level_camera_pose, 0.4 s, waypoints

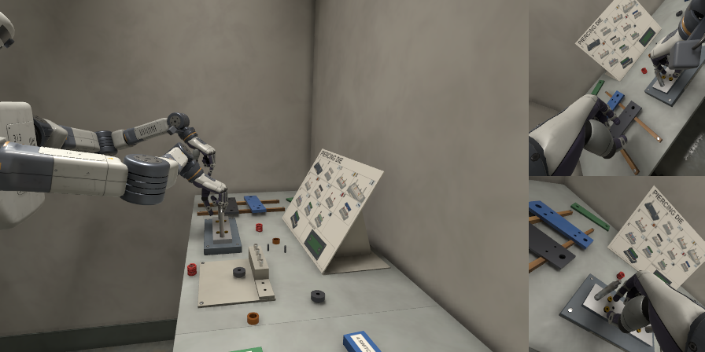R -160 355 1049, 5 100 1, 99 -5 17, 10, tips 15 29 125, 15 64 125, 6 44 74, -10 40 66, -21 39 59. L -232 265 1251, 0 100 0, -98 0 18, 11, tips 15 -28 124, 15 -66 125, 6 -43 74, -10 -40 66, -21 -39 59. Base. Camera 1209, 0 22 98, 100 0 0
R460589512505600501599495517010t500500500i500500500m500500500r500500500l500500500 L442566563500600500402500518011t500500500i500500500m500500500r500500500l500500500 B500500500

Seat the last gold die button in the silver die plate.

R460592512505600501599495516000t501508500i501492500m500499501 Li500501500l500500499
